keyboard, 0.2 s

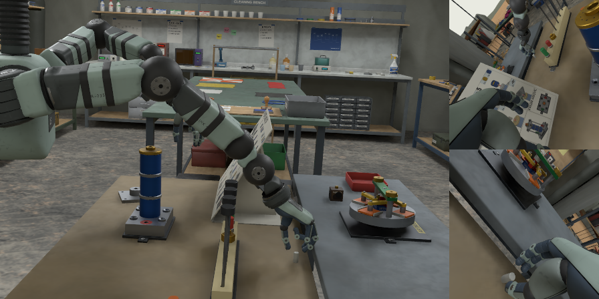R 183 461 1141, -1 100 1, 100 1 -5, 24, tips 13 21 105, 20 58 105, 5 58 106, -8 34 55. L -96 301 1502, 0 100 0, -82 0 57, 62, tips 13 -2 105, 20 -76 106, 5 -77 106, -9 -34 55. Base. Camera 502, 1 21 98, 100 -4 0

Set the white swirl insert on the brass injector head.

R> f11 x9 thumb 0 2 0 index 0 -2 0 middle 0 -3 0 L> x1
